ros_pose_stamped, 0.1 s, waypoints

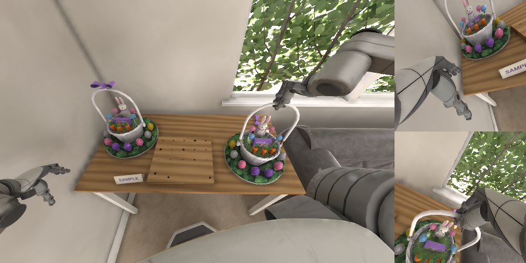R 451 -467 380, 14 -1 -99, 88 -46 12, 0, tips 17 42 135, 25 54 135, 7 53 135, -11 55 131. L 465 441 185, 0 0 -100, -100 0 0, 104, tips 9 10 133, 25 -112 135, 6 -113 135, -11 -113 131. Base. Head -17 49. Camera 127 -23 720, 63 -19 -75, -29 -96 0
right_pose: {position: {x: 0.4514, y: -0.4671, z: 0.3799}, orientation: {x: 0.853, y: 0.518, z: 0.056, w: 0.039}}
right_gripper: {position: 0.0000}
right_thumb: {thumb_x: 0.0171, thumb_y: 0.0421, thumb_z: 0.1348}
right_index: {index_x: 0.0249, index_y: 0.0540, index_z: 0.1355}
right_middle: {middle_x: 0.0069, middle_y: 0.0526, middle_z: 0.1349}
right_ring: {ring_x: -0.0112, ring_y: 0.0551, ring_z: 0.1311}
left_pose: {position: {x: 0.4647, y: 0.4408, z: 0.1850}, orientation: {x: -0.708, y: 0.707, z: 0.000, w: 0.002}}
left_gripper: {position: 0.1037}
left_thumb: {thumb_x: 0.0088, thumb_y: 0.0099, thumb_z: 0.1331}
left_index: {index_x: 0.0249, index_y: -0.1125, index_z: 0.1348}
left_middle: {middle_x: 0.0065, middle_y: -0.1126, middle_z: 0.1353}
left_ring: {ring_x: -0.0114, ring_y: -0.1132, ring_z: 0.1313}
base: {forward: 0.0000, left: 0.0000, turn_left: 0.000}
head: {pan: -0.298, tilt: 0.851}

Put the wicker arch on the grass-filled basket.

right_pose: {position: {x: 0.4442, y: -0.4655, z: 0.3634}, orientation: {x: 0.851, y: 0.517, z: 0.072, w: 0.050}}
right_thumb: {thumb_x: 0.0152, thumb_y: 0.0464, thumb_z: 0.1335}
right_index: {index_x: 0.0241, index_y: 0.0499, index_z: 0.1339}
right_middle: {middle_x: 0.0067, middle_y: 0.0521, middle_z: 0.1342}
right_ring: {ring_x: -0.0112, ring_y: 0.0548, ring_z: 0.1310}
left_pose: {position: {x: 0.4646, y: 0.4408, z: 0.1850}, orientation: {x: -0.707, y: 0.707, z: 0.000, w: 0.000}}
base: {forward: -0.0004, left: 0.0008, turn_left: 0.000}
head: {pan: -0.296, tilt: 0.851}
